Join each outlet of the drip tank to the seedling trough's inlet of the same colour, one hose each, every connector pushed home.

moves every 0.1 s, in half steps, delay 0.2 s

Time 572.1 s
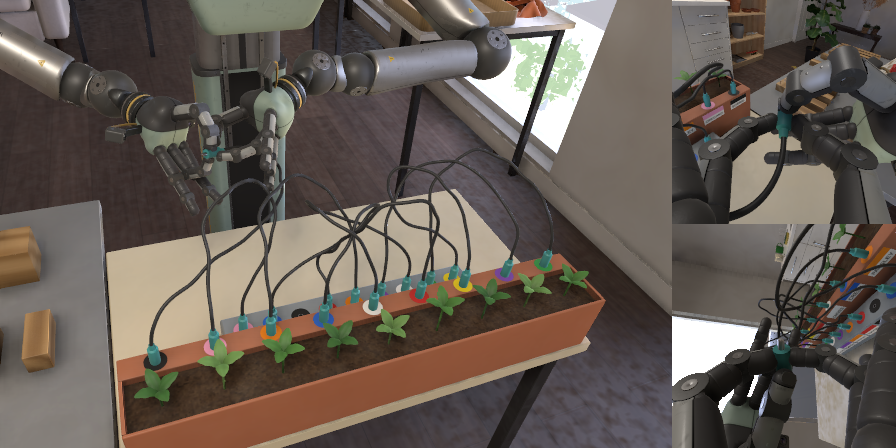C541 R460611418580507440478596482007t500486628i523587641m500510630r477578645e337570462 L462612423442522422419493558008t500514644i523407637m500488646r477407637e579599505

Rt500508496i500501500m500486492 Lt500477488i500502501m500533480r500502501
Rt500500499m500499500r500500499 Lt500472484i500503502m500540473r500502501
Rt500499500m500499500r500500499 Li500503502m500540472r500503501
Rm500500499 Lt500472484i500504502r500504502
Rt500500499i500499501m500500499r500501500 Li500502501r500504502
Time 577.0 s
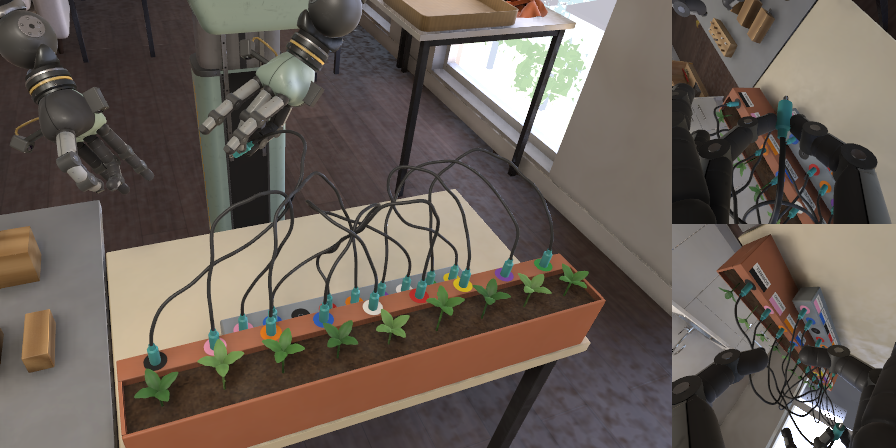C541 R425617401549573452516547587024t500478629i523601631m500520631r477602629e329555475 L473609423452579463544558568007t500513644i523418644m500488646r477422645e572539484

R507496492546522495500 L510530519495532460500e443458476
R507496492542520494500 L510532519496532458500
R505498493534518495500 L509530518495532460500
R504496495524512498500 L509530518495532460500
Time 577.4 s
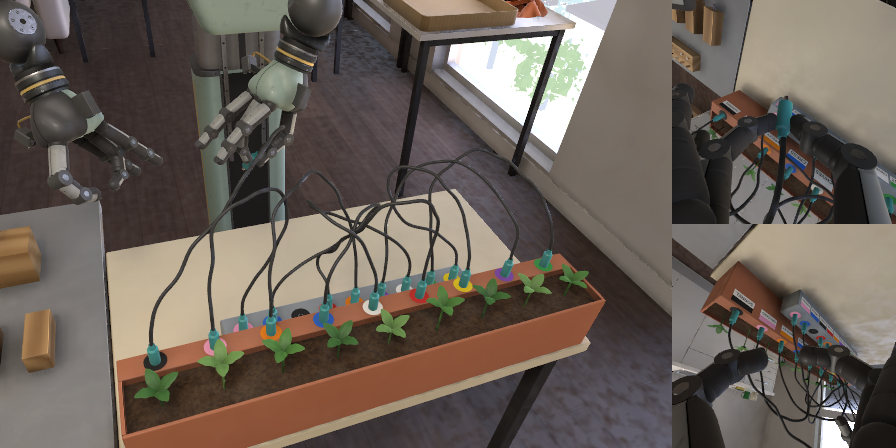C541 R426617399546583469531518593024t500478629i523601631m500520631r477602629e334556465 L476615426467589469571545554007t500513644i523418644m500488646r477422645e564533480

R504496499513506500500 L510532519492530461500
L510536519492530461500
L508548513492524468500
L506562506490516475500e442516478
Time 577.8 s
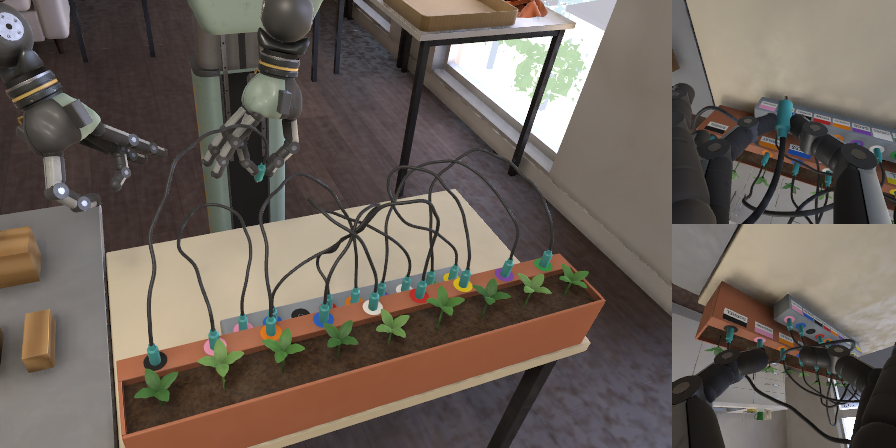C541 R427617398545587481540499592024t500478629i523601631m500520631r477602629e338557458 L478622429488595471592522533007t500513644i523418644m500488646r477422645e550527476

L509574493487508483500e455532478
L512576479486504491500e469546479
L519560458487502495500e486542485
L527534435488500498500e494528492
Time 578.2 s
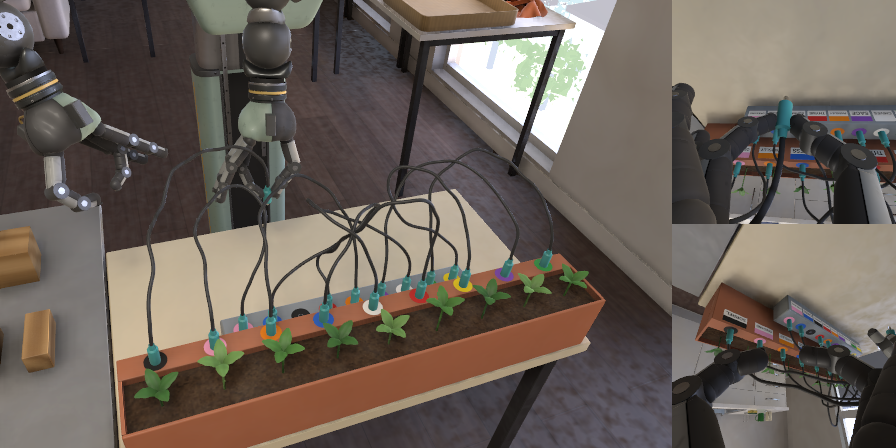C541 R427617398545587481540499592024t500478629i523601631m500520631r477602629e338557458 L480638429504593464598504519007t500513644i523418644m500488646r477422645e537532469

R501498504 L533516418489500496500
L536504411491500497500
L536502409490500499500
L536506411492500499500e496522494
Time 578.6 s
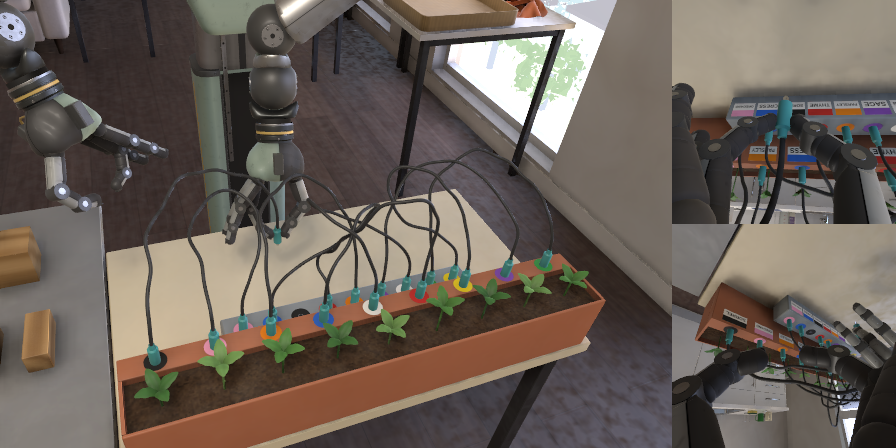C541 R427617398545587481540499592024t500478629i523601631m500520631r477602629e338557458 L485645416506590457598502519007t500513644i523418644m500488646r477422645e536536468

L532514420494500498500e487524493
L526518433e490536492
L520518450e498544493
L515514469e505536498
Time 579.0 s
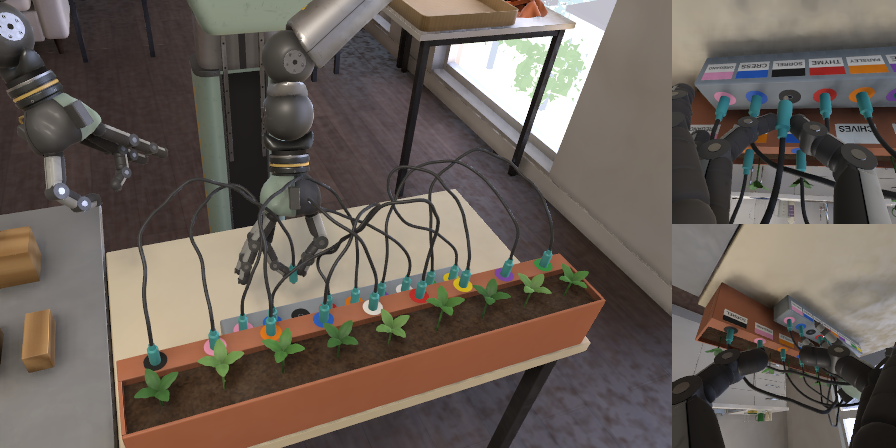C541 R427617398545587481540499592024t500478629i523601631m500520631r477602629e338557458 L494648394508588453598501519007t500513644i523418644m500488646r477422645e535543467

L512512485
hold
L504504501
hold
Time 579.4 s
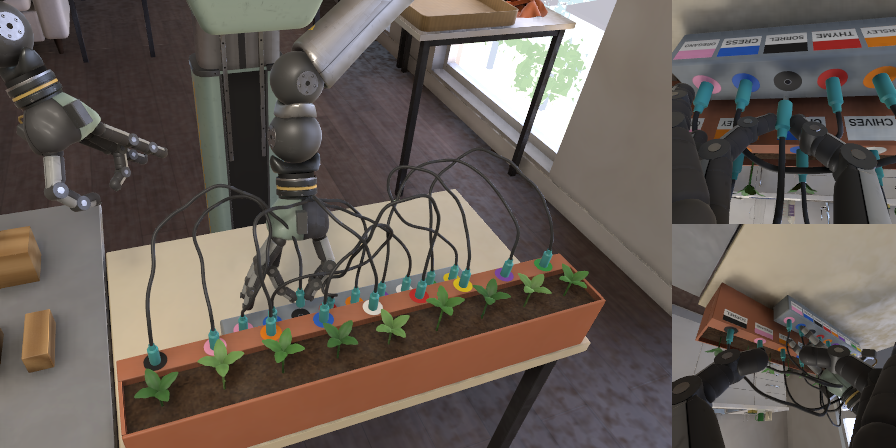C541 R427617398545587481540499592024t500478629i523601631m500520631r477602629e338557458 L496650388508587452598501518006t500512644i523418644m500488646r477420644e536547466

hold
hold
hold
hold
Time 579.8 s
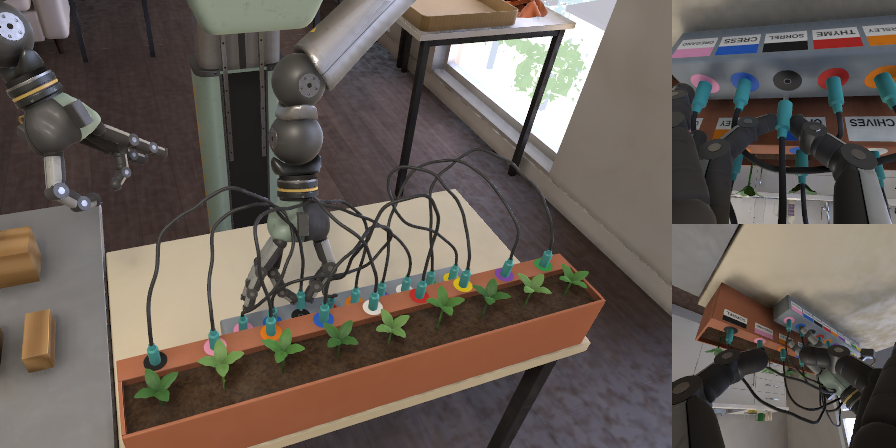C541 R427617398545587481540499592024t500478629i523601631m500520631r477602629e338557458 L496650388508587452598501518006t500512644i523418644m500488646r477420644e536547466

L503502503500500500500
L504506506497500503500
L504510508494500504500
L504512508494500506500
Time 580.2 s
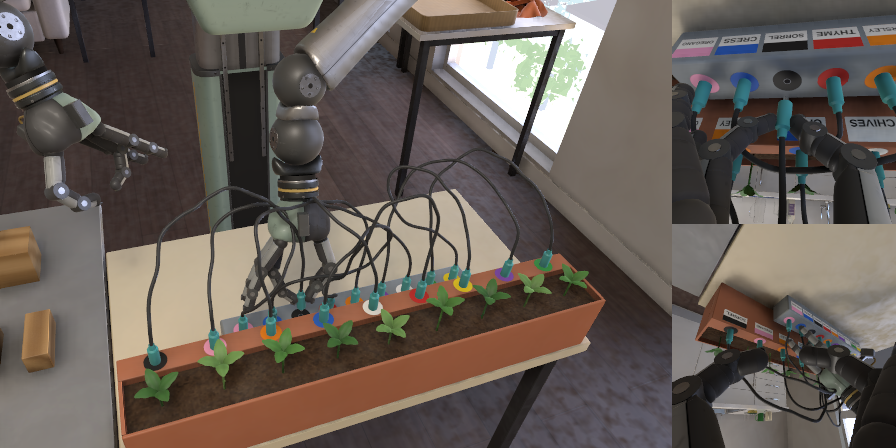C541 R427617398545587481540499592024t500478629i523601631m500520631r477602629e338557458 L496650388507587451598502518007t500512644i523418644m500488646r477420644e536548466

L503514510494500504500
L503516510495500502500
L503516510497500503500
L502514507
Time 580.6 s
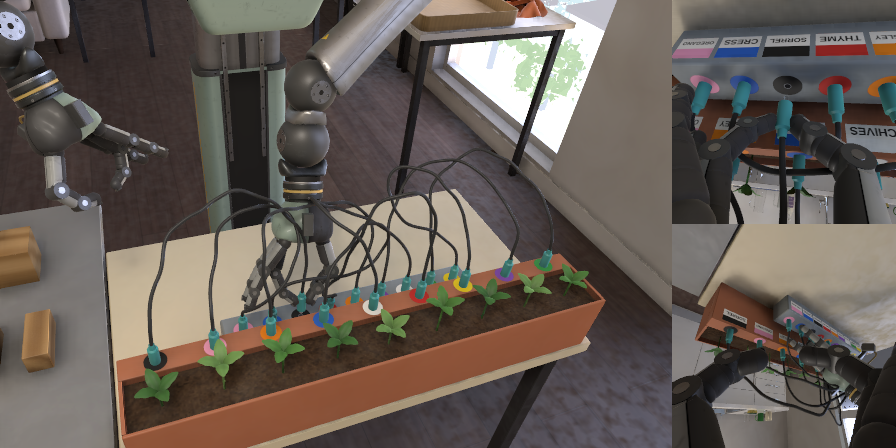C541 R427616398545587481540499592024t500478629i523601631m500520631r477602629e338557458 L497652388504584446598507518006t500512644i523418644m500488646r477419644e541549467

L501514504
L501514504
L500514506
L500514506
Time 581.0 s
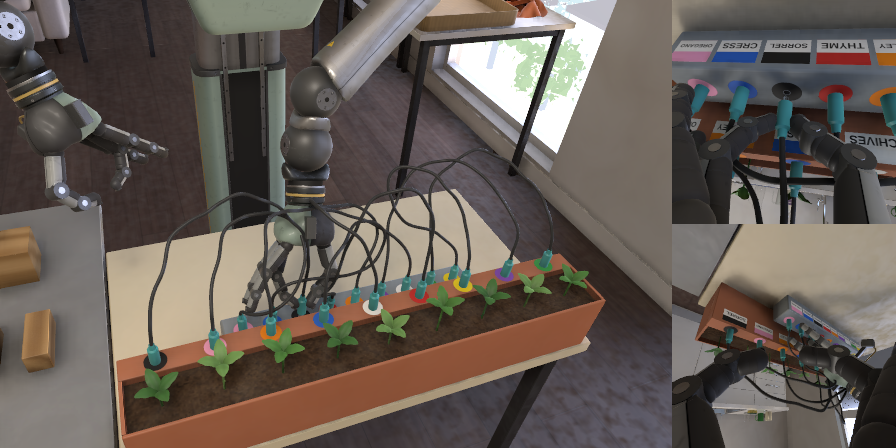C541 R427617398545587481540499592024t500478629i523601631m500520631r477602629e338557458 L497654388503583445598510519007t500512644i523418644m500488646r477419644e543551468

L499514508
hold
hold
L502500501500500500500
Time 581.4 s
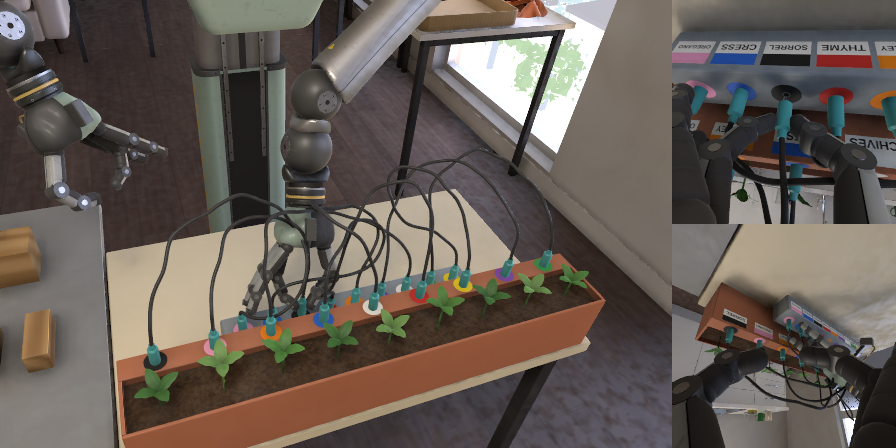C541 R427616399545587481540499592024t500478629i523601631m500520631r477602629e338557458 L497655388503583444598510519006t500512644i523418644m500488646r477420644e543552468

hold
hold
hold
hold
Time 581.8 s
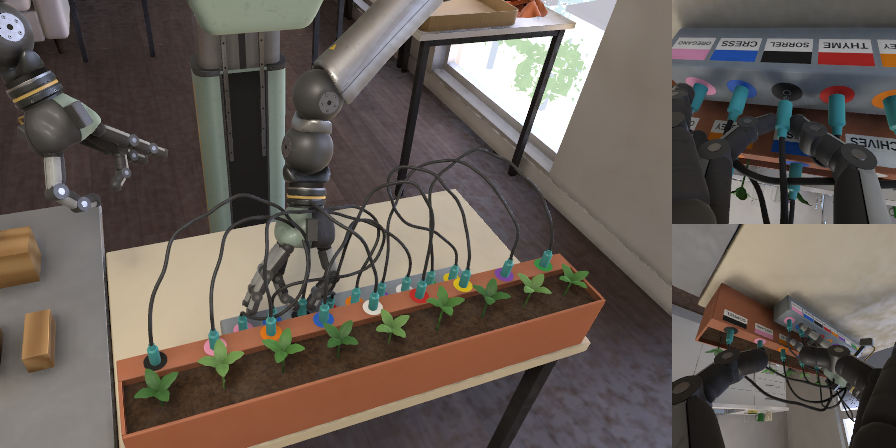C541 R427617398545587481540499592024t500478629i523601631m500520631r477602629e338557458 L497655388502582443598511519006t500512644i523418644m500488646r477420644e543552468

hold
hold
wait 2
L501498504
L501494504
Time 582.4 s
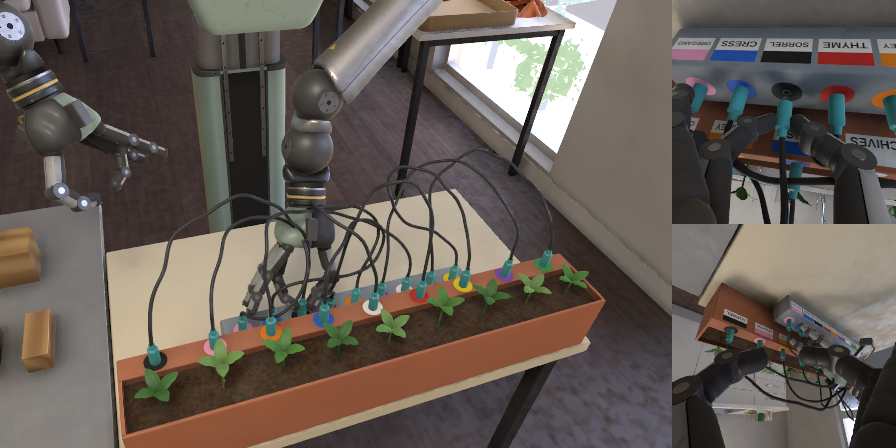C541 R427617398545587481540499592024t500478629i523601631m500520631r477602629e338557458 L497655388502582443598511519006t500512644i523418644m500488646r477420644e543552468

L501492504
L501490504
L500494506
L499500508
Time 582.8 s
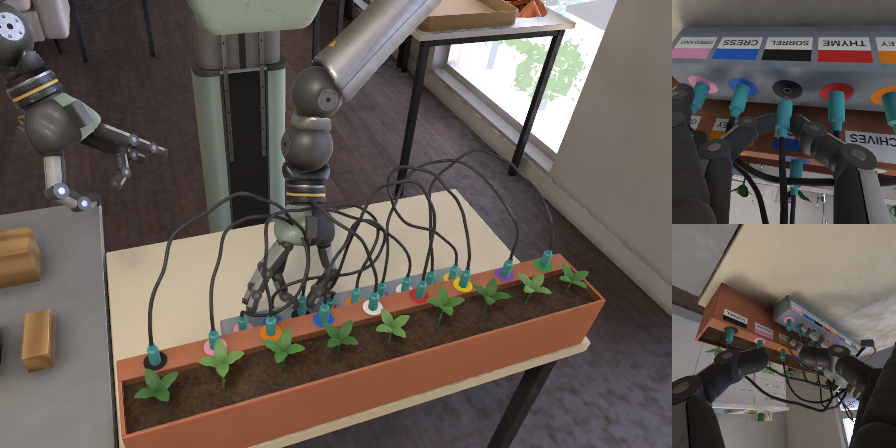C541 R427617398545587481540499592024t500478629i523601631m500520631r477602629e338557458 L497653388502583444598510519006t500512644i523418644m500488646r477420644e543551468

L501506509
L501508509
L501508504
L499508502
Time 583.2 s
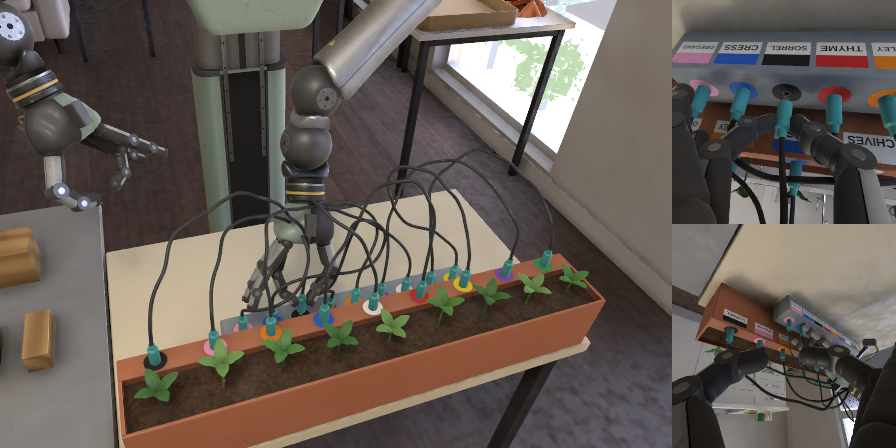C541 R427617398545587481540499592024t500478629i523601631m500520631r477602629e338557458 L497654389503583444598510519006t500512644i523418644m500488646r477422645e544551468

L501510503
L501510504
L501512503
L501512503
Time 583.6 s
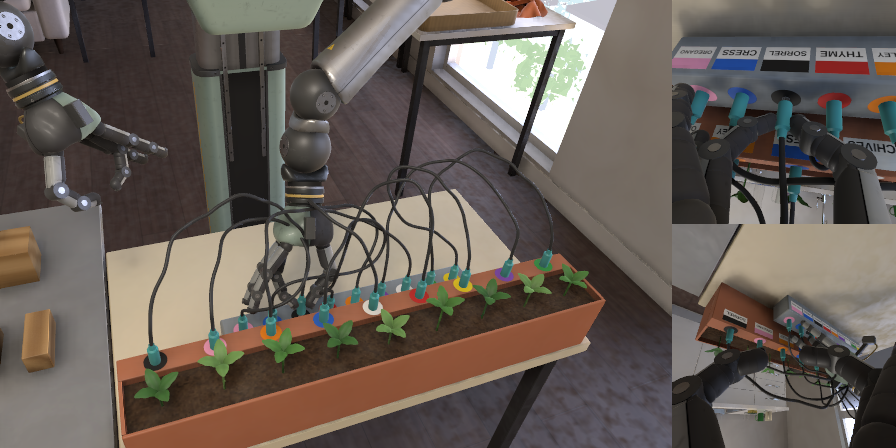C541 R427616398545587481540499592024t500478629i523601631m500520631r477602629e338557458 L497656390503583444598510519006t500512644i523418644m500488646r477422645e543552468

hold
L502498501500500500500
L501498503
hold
